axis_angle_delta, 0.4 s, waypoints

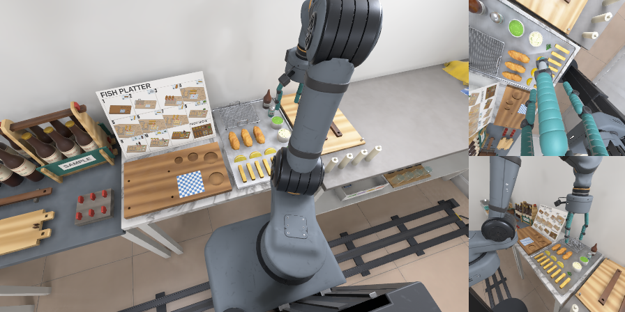R 488 -197 272, -1 0 -100, -34 -94 0, 80. Base. Camera 8 150 803, 53 -15 -84, -27 -96 0

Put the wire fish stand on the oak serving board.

position: 6.1 4.6 -3.3; rotation: -0.01 -0.02 -1.00 26.2; gripper: 3.1
